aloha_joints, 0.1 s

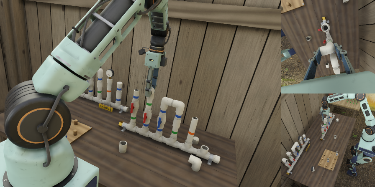R joints 30 37 41 84 -25 68 -77, 577 -31 264, 1 0 -100, 100 1 1, 50. Torso joints 395. Base. Camera -177 -302 564, 85 36 -37, 43 -89 12
[0.527, 0.638, 0.713, 1.470, -0.437, 1.189, -1.336, 0.36, 0.395, 0.000, 0.000, 0.000]

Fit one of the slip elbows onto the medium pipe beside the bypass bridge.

[0.524, 0.647, 0.709, 1.468, -0.438, 1.187, -1.334, 0.27, 0.395, 0.000, 0.000, 0.000]
